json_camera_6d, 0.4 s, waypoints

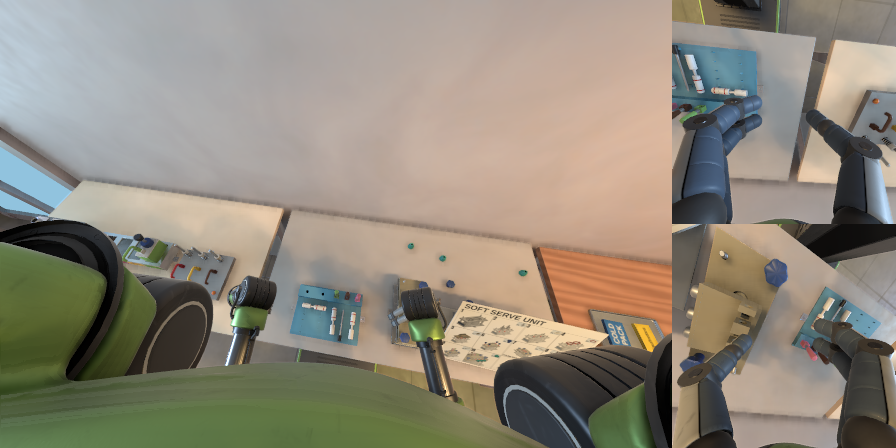R 230 308 759, -18 57 80, -90 23 -37, 68, tips 0 -45 146, 12 40 147, -12 40 146. L -263 274 749, 0 51 86, -99 -14 9, 48, tips 0 33 145, 12 -32 146, -12 -32 147. Base. Camera 1022, 0 -51 -86
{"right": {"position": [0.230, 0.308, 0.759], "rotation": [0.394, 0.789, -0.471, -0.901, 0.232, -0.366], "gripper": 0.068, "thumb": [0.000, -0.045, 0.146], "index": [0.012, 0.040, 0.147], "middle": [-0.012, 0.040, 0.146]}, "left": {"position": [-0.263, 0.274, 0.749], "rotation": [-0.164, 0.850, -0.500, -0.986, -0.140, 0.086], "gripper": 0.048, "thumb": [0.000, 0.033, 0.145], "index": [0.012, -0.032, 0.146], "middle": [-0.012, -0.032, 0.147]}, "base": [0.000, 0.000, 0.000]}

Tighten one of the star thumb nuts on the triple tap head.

{"right": {"position": [0.290, 0.263, 0.795], "rotation": [0.441, 0.769, -0.463, -0.890, 0.309, -0.334], "gripper": 0.044, "thumb": [0.000, -0.031, 0.146], "index": [0.012, 0.030, 0.147], "middle": [-0.012, 0.030, 0.147]}, "left": {"position": [-0.263, 0.273, 0.749], "rotation": [-0.164, 0.851, -0.500, -0.986, -0.140, 0.086], "gripper": 0.048, "thumb": [0.000, 0.033, 0.145], "index": [0.012, -0.032, 0.146], "middle": [-0.012, -0.032, 0.147]}, "base": [0.000, 0.000, 0.000]}
